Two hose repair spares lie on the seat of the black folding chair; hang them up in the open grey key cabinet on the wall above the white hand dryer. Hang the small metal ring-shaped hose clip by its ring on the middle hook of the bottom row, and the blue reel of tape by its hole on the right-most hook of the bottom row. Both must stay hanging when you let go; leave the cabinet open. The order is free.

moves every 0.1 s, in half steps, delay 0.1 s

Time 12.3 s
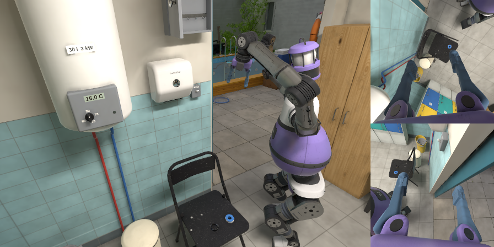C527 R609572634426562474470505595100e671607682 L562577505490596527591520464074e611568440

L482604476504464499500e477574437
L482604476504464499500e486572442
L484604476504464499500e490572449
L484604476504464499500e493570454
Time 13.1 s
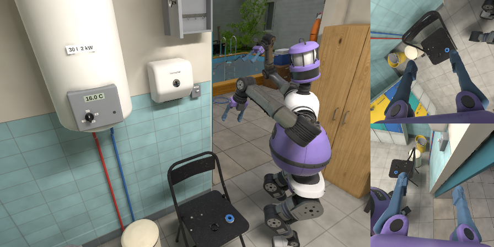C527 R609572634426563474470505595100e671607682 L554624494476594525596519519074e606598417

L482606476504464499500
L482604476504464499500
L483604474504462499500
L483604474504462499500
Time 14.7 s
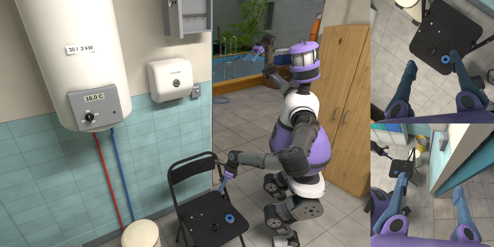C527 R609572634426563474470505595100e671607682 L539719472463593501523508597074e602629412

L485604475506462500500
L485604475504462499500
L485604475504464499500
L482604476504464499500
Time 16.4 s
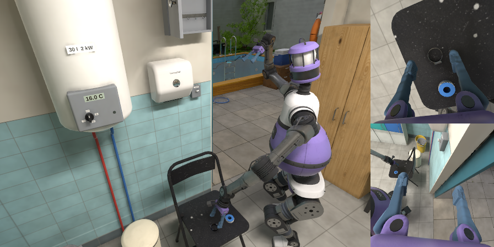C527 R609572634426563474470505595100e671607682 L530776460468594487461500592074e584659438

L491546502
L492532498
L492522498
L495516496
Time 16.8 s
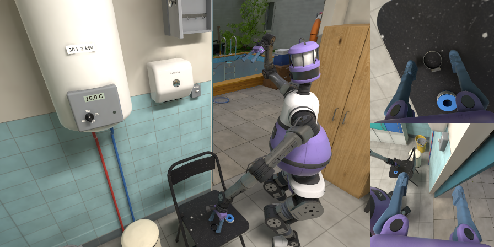C527 R609572634427563474470505595100e671607682 L529786460468594487461500592074e584667445

L496508499
hold
hold
hold
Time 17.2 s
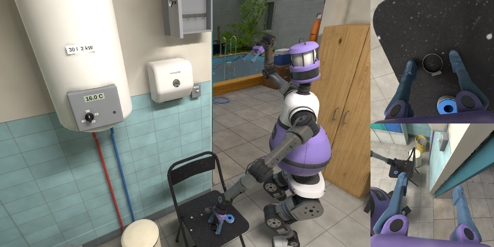C527 R609572634426563474470505595100e671607682 L528788460468594487461500592074e584669447

L500500500500500500461
hold
hold
hold
hold
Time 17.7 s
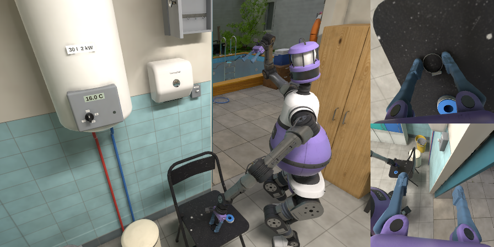C527 R609572634427563474470505595100e671607682 L528788460468594487461500592041e584669447

hold
L502490501500500500492
L504474501e494474484
L504460499
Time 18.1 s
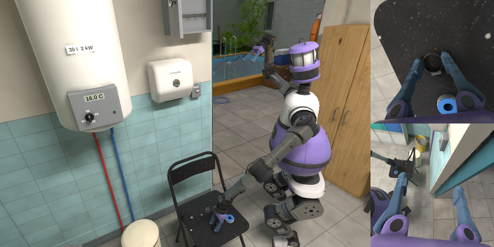C527 R609572634427563474470505595100e671607682 L528787460468594487461500592040e584668446

L506448502
L505446504
L505452504
L504468501
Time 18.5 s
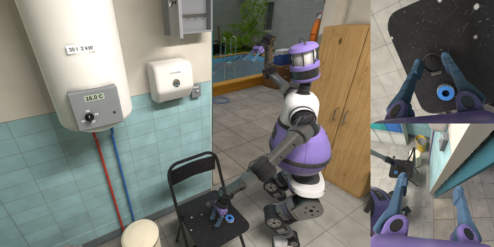C527 R609572634426563474470505595100e671607682 L529776461468594487461500592040e583660439

L500486500
L500498500
hold
hold
R500496500 L500496500
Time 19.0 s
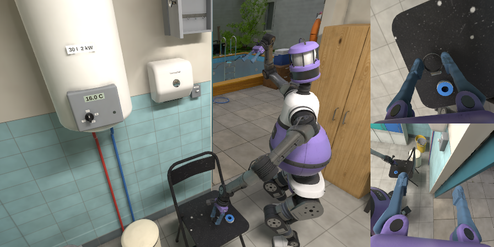C527 R609572634427563474470505595100e671607682 L530773461468594487461500592040e584657437

R500488500e498488499 L500488500e497484503
R500474500e500474500 L500474500e496470505
R500462500e502462501 L500460500e499460502
R502452501e498454499 L501452498e501454498
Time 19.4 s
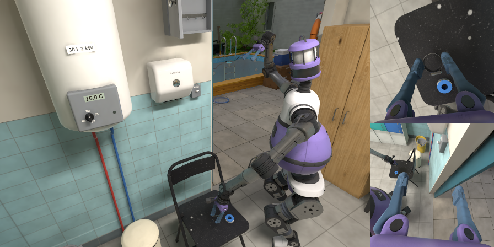C527 R609568634427563474470505595100e671604682 L530768461468594487461500592040e583653437

R500444500e495448496 L500444500e502448494
R500450500e497452497 L500450500e501454496
R500460500e500460500 L500460500e500460500
R500462500e502462501 L500462500e499462502
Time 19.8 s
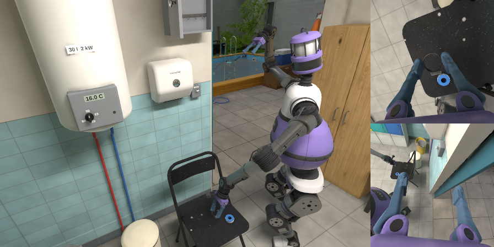C527 R609556634427563474470505595100e670593682 L530757460468594487461500592040e584642436

R498458499e500458500 L499458502e500458500
R500458500e500458500 L500460500e499458502
R500458500e500458500 L500458500e500458500
R500460500e500460500 L500460500e500460500
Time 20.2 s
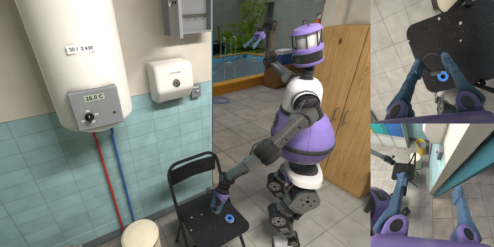C527 R609547634427563474470505595100e670584682 L530748461468594487461500592040e584633436

R500462500e500462500 L500462500e499462502
R500464500e502464501 L500464500e499462504
R500472500e507468504 L500470500e498466506
R500484500e507480504 L500482500e498480506
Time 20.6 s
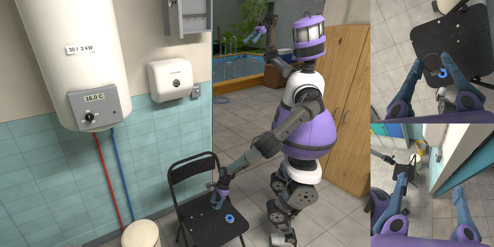C527 R609538634426563474470505595100e671573682 L530739461468594487461500592040e583623437

hold
hold
hold
hold
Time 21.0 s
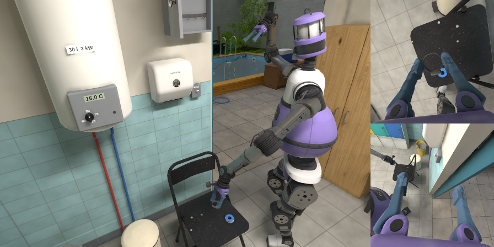C527 R609538634427563474470505595100e671573682 L530738461468594487461500592040e583622437

hold
L497472511503502505500
L493444525505506510500
L489420536509508513500
L487406544510510516500e516454461
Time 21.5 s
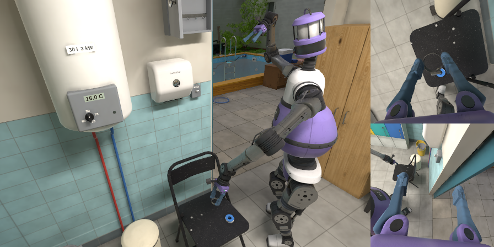C527 R609538634427563474470505595100e671573682 L529730464463592490464495593040e586617431

L484400545511510518500e517454463
L486400546511510518500
L486398546512510516500
L486398546512510516500
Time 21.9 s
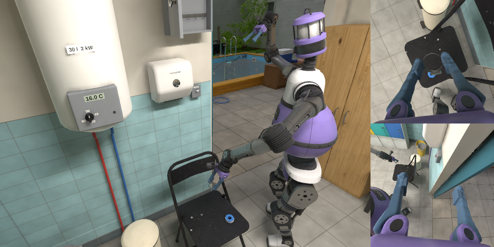C527 R609538634427563474470505595100e671572682 L526711473452588500471485594040e589609425

L486400546511510518500
L486400548511512518500e516470480
L486398546511512518500e513470485
L486400546509510517500
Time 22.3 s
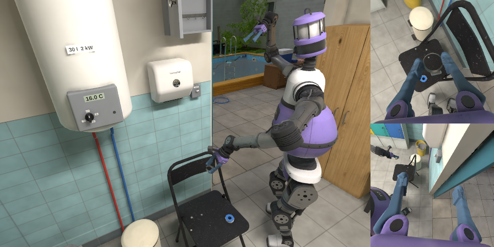C527 R609538634427563474470505595100e671573682 L523688484442580512482473595040e593603419

L486400546509510517500
L486398546512510516500
L486398546512510516500
L488398547511510518500e504480495
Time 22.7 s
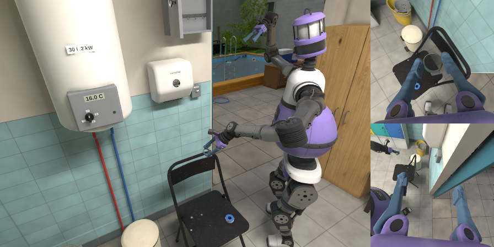C527 R609538634427563474470505595100e671573682 L520665494433571522493464593040e596599417

L489398549511512518500e498478499
L489398549511512518500e498482501
L492400548511510518500e494486507
L496400549512510516500e491486510
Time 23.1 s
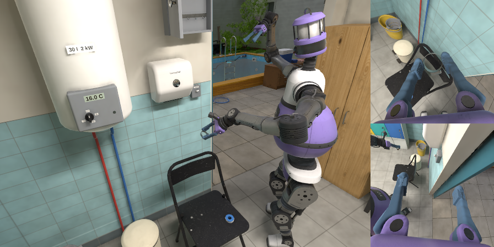C527 R609538634427563474470505595100e671572682 L518639506426557535508455589040e596594417

L497398551512510516500e488484511
L497398551509510517500e486482512
L500400550509510517500e485480514
L502400551512510516500e485478516
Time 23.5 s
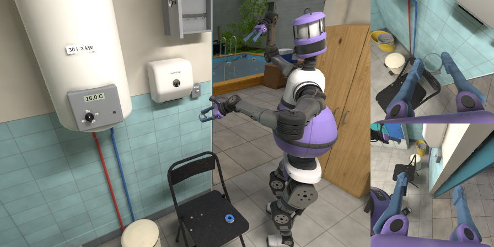C527 R609538634426563474470505595100e671572682 L517620516423546544519451585040e594591419

L502398551512510516500e481478521
L499400552510510516500e478478525
L499400552510510516500e480472523
L502400551511510518500e479476529
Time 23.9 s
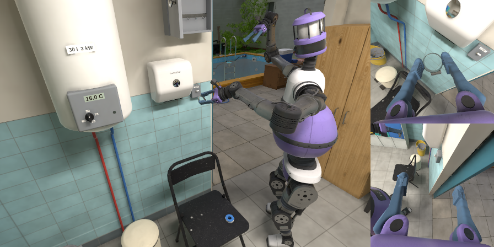C527 R609538634426563474470505595100e671573682 L518595528422531554533447578040e588584425

L503398551511510518500e479476529
L502400551510510516500e478474533
L502400551510510516500e480472534
L502400551511510518500e481470536
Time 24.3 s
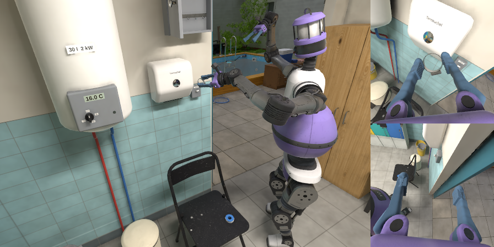C527 R609538634426563474470505595100e671572682 L518575538423519561544446572040e585580430

L502398551511508518500e480472538
L502398551512510516500e481470542
L501400552512510516500e483470543
L499400552511510518500e484470547
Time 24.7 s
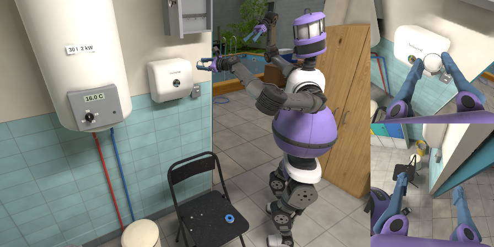C527 R609538634426563474470505595100e671572682 L518552550426504567555446564040e580573439

L495400551509510517500e485470550
L493400550511510518500e486470554
L490402553513510519500e487472559
L486404554513510520500e487474563
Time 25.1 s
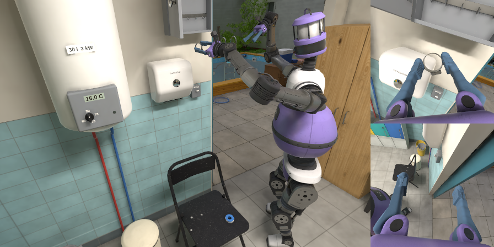C527 R609538634426563474470505595100e671572682 L518530561432489573567450555040e577565450

L485408552511510518500
L486416546512510516500
L489432536509508513500
L493450525507506511500
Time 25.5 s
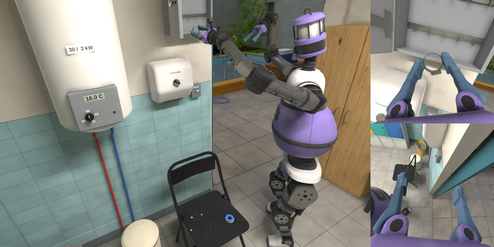C527 R609538634426563474470505595100e671572682 L515509573441474576577455545040e575559464

L496474513
L497492503501500502500
hold
hold
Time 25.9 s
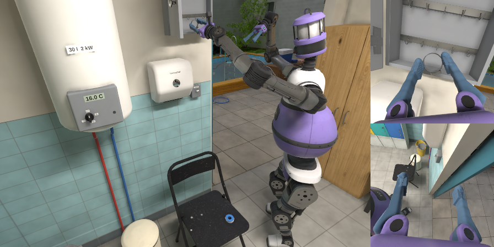C527 R609538634426563474470505595100e671572682 L514502577444469577581458541040e576557470

L489488522e509476526
L480476544
L480470554
L479476550
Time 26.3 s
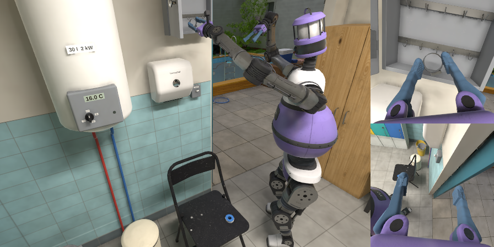C527 R609538634427563474470505595100e671572682 L511499583445469577581458541040e579549480

L483484537e545444559
L487490521e543454546
L492494514e531470536
L490498514
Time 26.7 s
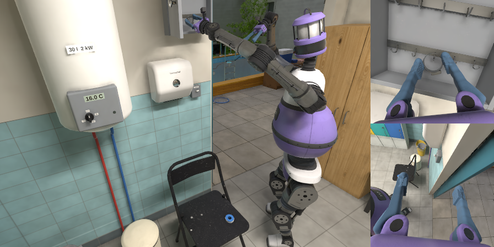C527 R609538634427563474470505595100e671573682 L507496590445469577581458541040e587540491

L490500514
L492502514
L495506511
L498510508
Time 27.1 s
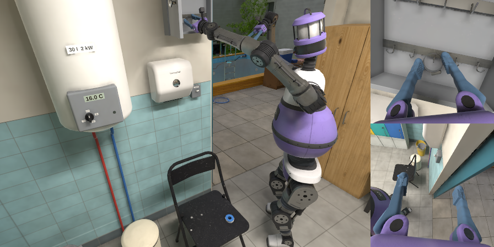C527 R609538634427563474470505595100e671573682 L506496593444469577581458541040e590539496

L497516503
L498516499
hold
L500504500
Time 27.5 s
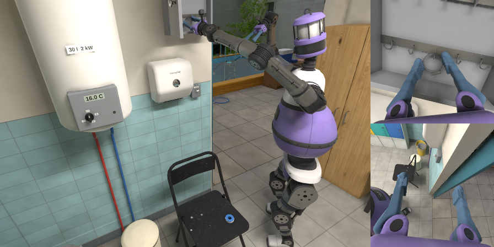C527 R609538634427563474470505595100e671573682 L505499594444469577581457541040e586543494

hold
hold
L500500500500500500518
hold
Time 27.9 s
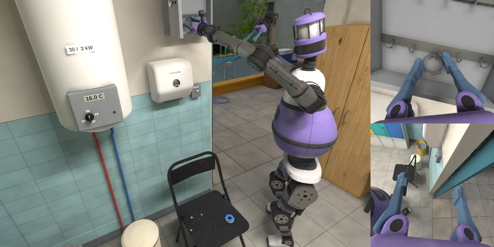C527 R609538634426563474470505595100e671573682 L505499594444469577581458541040e585543494

hold
hold
hold
hold
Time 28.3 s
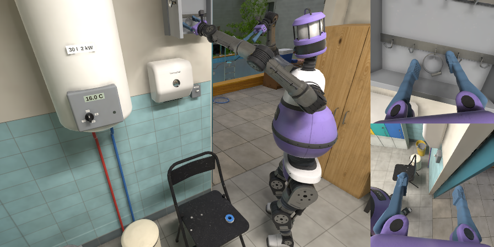C527 R609538634427563474470505595100e671573682 L505499594444469577581458541058e585543494

L501502498e492508493
L507504490e473528473
L511502476e465540458
L513496464e470534453
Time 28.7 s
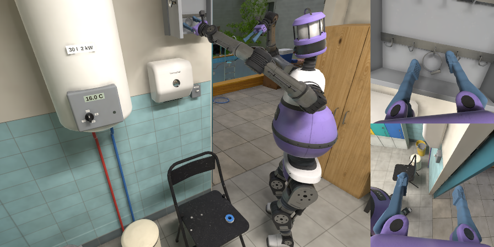C527 R609538634426562474470505595100e671572682 L506500593444469577581458541058e583546492

L520502460
L535512446
L542518435
L537520440
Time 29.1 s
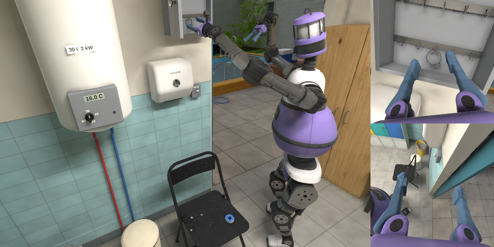C527 R609538635426562474470505595100e671572682 L512501582444469577581458542058e576555479

L527518460
L515510486
hold
hold
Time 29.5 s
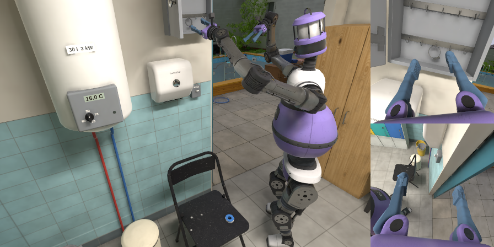C527 R609538634427563474470505595100e671572682 L517504574444469577581458541058e574561467

hold
R501502498 L500502500
R500512500e498514499 L499514502e504506499
R499524502e498526499 L499526502e504518499
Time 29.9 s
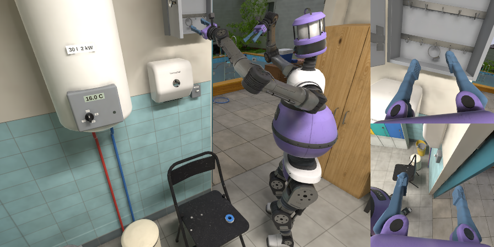C527 R609539634426563474470505595100e671574682 L517505575444469577581458541058e574561467

R499528502e498528499 L498528499e502526501
R500518500e500518500 L498518499e500518500
hold
hold
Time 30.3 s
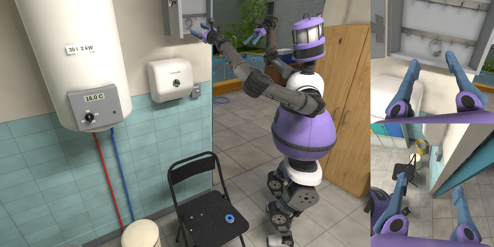C527 R609543634427563474470505595100e671578682 L517509575444469577581458541058e575565467

hold
hold
hold
L503526489495498496522
L507554475489498495500
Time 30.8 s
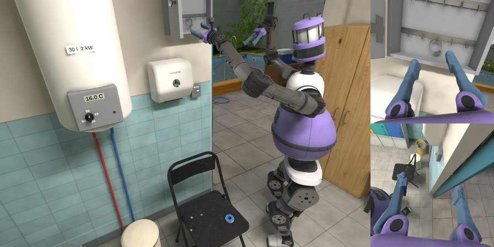C527 R609543634427563474470505595100e671578682 L517509575444469577581458541058e574565467

L511576464486500492500
L511590457483500489500e516512432
L511598455481498486500e521512431
L515598457483498487500e519520437
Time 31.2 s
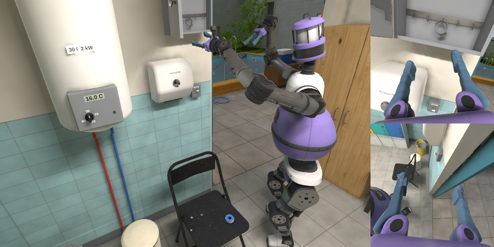C527 R609543634427563474470505595100e671578682 L519525567442480579577457547080e576569455

L512602460483498489500e517524443
L510602459483498489500e518524447
L510602461484500489500e519526449
L510602461484500489500e520528454
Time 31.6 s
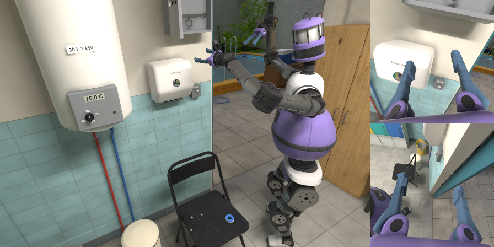C527 R609543634427563474470505595100e671578682 L521547558439496579573457554080e580574442

R500500500 L510602461484500491500e520532456
L510602461486498492500e520528460
L509602463486498490500
L509602463486500490500
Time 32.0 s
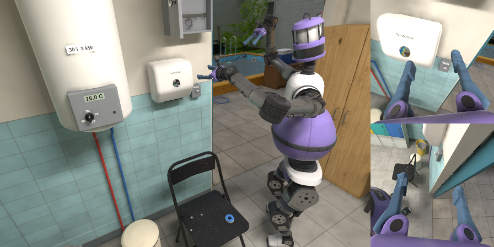C527 R609543634427563474470505595100e671578682 L524570549439509578569458559080e584581432

L509602463486500490500
L510602461486498490500e524522470
L510602461484498491500
L511600462486500492500
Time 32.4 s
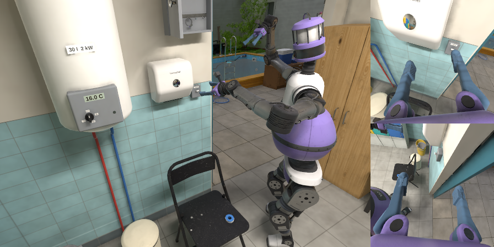C527 R609543634427563474470505595100e671578682 L526593540439521576565459564080e589588424

L510602461486500490500
L510602461486498490500
L509602463486498492500e517516484
L510602461486498492500
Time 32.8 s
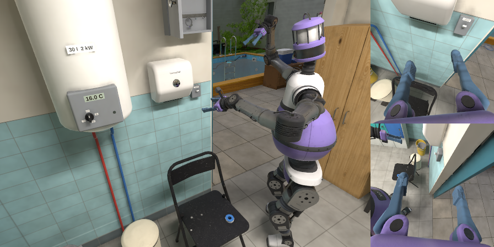C527 R609543634427563474470505595100e671578682 L528616531440533573562462568080e594595418

L510600461486498490500
L510602461484498489500
L510602461484500489500
L511602462486500490500
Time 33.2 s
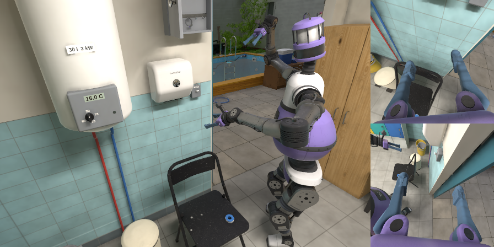C527 R609543634427563474470505595100e671578682 L530638523442545568559465573080e598599415

L513602462486498492500e506516495
L515602463486498492500e502514499
L515600463486498490500e499516502
L517602463486498490500e496520505
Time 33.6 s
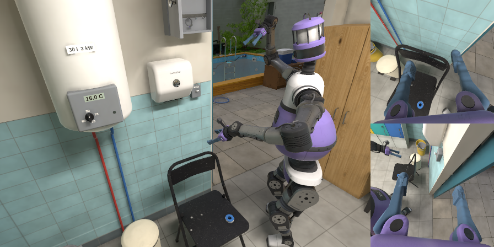C527 R609543634427563474470505595100e671578682 L533661514445556562556469577080e599603414

L519602464486498492500e496524505
L519602464484498491500e496528505
L520600466484498489500e496532507
L522600467484498489500e498538508
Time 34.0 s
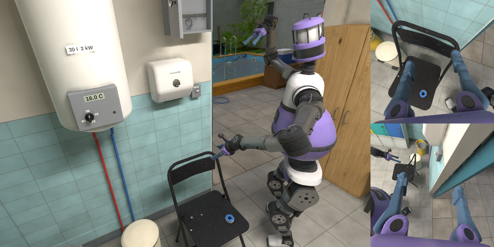C527 R609543634426563474470505595100e671578682 L537684506449566554553474581080e599608415

L521602465486498490500e502546507
L520602466486500490500e504548507
L520600466484500491500e505550510
L523600465484498491500e505548512
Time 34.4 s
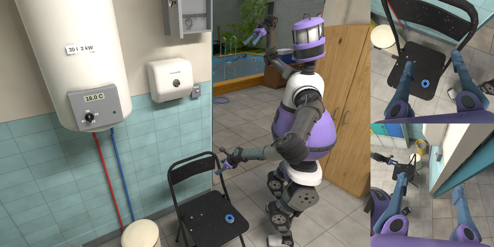C527 R609543634427563474470505595100e671578682 L541707499454576546550479584080e599618417

L523600465486498492500e504550516
L521600465486498490500
L521600465486498490500
L522600467484498491500e503552526
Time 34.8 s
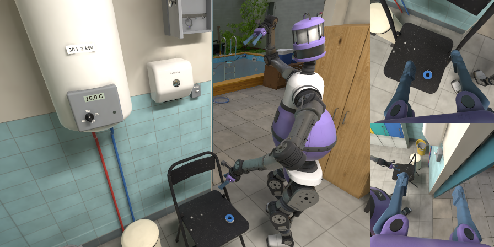C527 R609543634427563474470505595100e671578682 L546732490460585536547486587080e599631422

L523600465484498491500
L521600465486498490500
L521600465486498490500
L522598467484498491500
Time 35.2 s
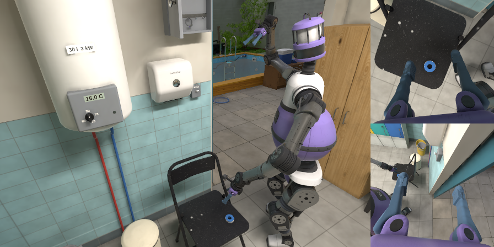C527 R609543634427563474470505595100e671578682 L551755482466591526546492589080e599643430

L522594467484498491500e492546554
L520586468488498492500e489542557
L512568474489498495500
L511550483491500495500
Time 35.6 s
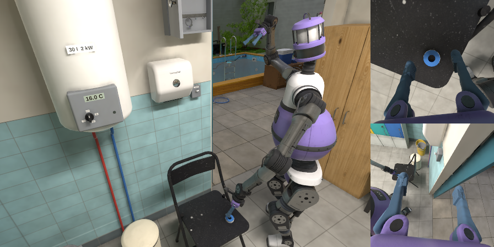C527 R609543634427563474470505595100e671578682 L556775475472595516544498590080e597652442

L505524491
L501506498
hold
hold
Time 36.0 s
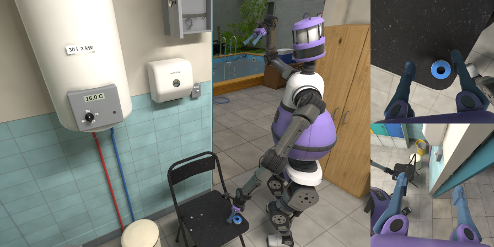C527 R609543634427563474470505595100e671578682 L557780473473595513544500590080e597654445

hold
L523502494
L547504491
L553512489
